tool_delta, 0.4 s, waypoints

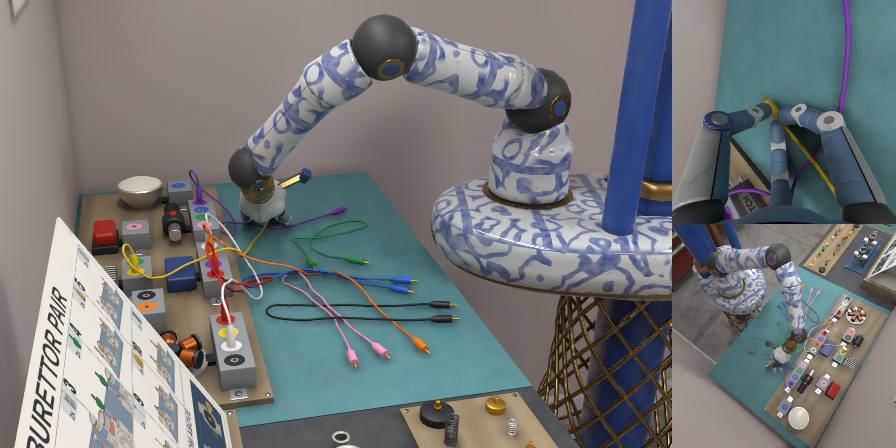R -127 651 1500, 6 67 74, -6 74 -67, 12, tips 0 -24 147, 8 -5 140, -8 -4 140. Base. Camera 1476, 0 41 91, 100 -1 0

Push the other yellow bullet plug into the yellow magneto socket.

R500502503500500500488t500501499i487503493m513504494 B500500500
